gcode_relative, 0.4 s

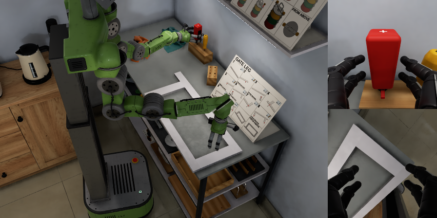R 537 -309 164, 0 0 -100, -57 -82 0, 90, tips 18 -53 147, 18 53 147, -18 53 147, -18 -53 146. L 682 588 155, 91 34 -23, 35 -94 -1, 67, tips 18 42 147, 18 -42 147, -18 -42 147, -18 42 146. Base. Camera 96 -1252 1463, 13 67 -73, 98 -19 -1

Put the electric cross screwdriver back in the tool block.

T2 G91 G1 X-30.2 Y-10.7 Z6.4
